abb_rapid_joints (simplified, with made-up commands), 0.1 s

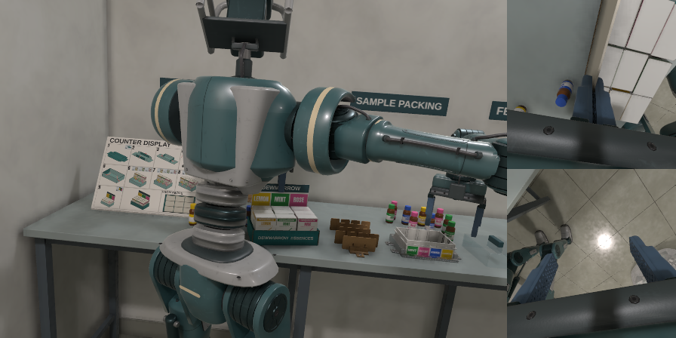R joints 112 98 -112 118 -92 91 -159, 318 -451 195, -1 0 -100, 0 -100 0, 90. L joints 92 30 -101 110 87 -81 33, 403 82 160, 2 2 -100, -74 -68 -3, 1. Torso joints 489. Base. Camera -642 -494 482, 81 54 -21, 57 -82 7
T_ROB_R: MoveAbsJ [111.7,97.6,-111.7,117.8,-92.3,91.4,-159.2], v10, fine, tool0;
T_ROB_R: g_MoveTo 90.2;
T_ROB_L: MoveAbsJ [92.5,29.5,-101.4,109.7,87.5,-80.8,32.8], v10, fine, tool0;
T_ROB_L: g_MoveTo 1.4;
Set_torso [488.6];
Set_base [0.0,0.0,0.0];

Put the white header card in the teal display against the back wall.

T_ROB_L: MoveAbsJ [92.5,29.7,-101.4,110.2,86.9,-80.6,33.3], v20, fine, tool0;
T_ROB_L: g_MoveTo 18.4;
Set_base [-0.1,0.0,0.0];
